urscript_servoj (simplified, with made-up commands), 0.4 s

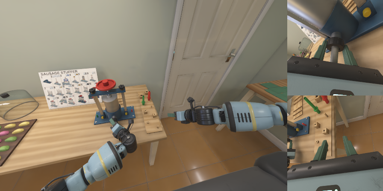R joints 115 66 -123 118 24 -30 91, 525 -283 873, 67 28 -69, 14 -96 -26, 44. L joints 56 7 -69 79 -43 -88 27, 585 98 816, 87 44 -23, -1 -45 -89, 45. Torso joints 442. Base. Head -12 40. Camera 177 -18 1364, 75 -16 -64, -21 -98 0
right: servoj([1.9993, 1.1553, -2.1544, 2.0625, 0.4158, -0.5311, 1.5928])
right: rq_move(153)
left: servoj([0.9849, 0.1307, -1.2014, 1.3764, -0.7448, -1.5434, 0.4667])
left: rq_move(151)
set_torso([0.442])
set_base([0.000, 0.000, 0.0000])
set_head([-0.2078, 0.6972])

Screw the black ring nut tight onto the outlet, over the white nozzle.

left: servoj([0.9830, 0.1284, -1.2020, 1.3725, -0.7499, -1.5404, 0.4793])
left: rq_move(126)
set_base([0.000, 0.000, -0.0001])
set_head([-0.2096, 0.6961])
